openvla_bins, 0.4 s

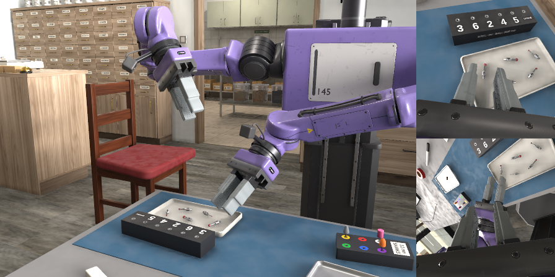R -34 -58 781, 40 90 -20, -47 38 80, 26. L 33 134 772, -63 73 -27, -56 -19 81, 28. Camera 347, 0 -97 -22

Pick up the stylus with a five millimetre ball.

128 128 128 128 128 128 72 125 132 127 128 128 128 65
